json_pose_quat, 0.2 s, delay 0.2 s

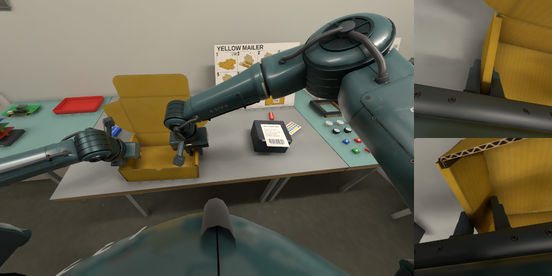R 447 60 840, 26 -13 -96, -7 99 -15, 27. L 437 287 826, 54 6 -84, 10 -99 0, 9. Base. Head 3 46. Camera 109 3 1260, 70 4 -72, 5 -100 0
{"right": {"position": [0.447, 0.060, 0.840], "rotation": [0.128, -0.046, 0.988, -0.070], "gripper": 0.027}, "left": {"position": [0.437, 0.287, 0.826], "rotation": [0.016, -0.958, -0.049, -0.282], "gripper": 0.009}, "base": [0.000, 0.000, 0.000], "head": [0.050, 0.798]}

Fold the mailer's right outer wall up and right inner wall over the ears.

{"right": {"position": [0.450, 0.062, 0.837], "rotation": [0.266, -0.041, 0.963, -0.021], "gripper": 0.012}, "left": {"position": [0.437, 0.287, 0.823], "rotation": [0.014, -0.956, -0.045, -0.290], "gripper": 0.000}, "head": [0.049, 0.798]}
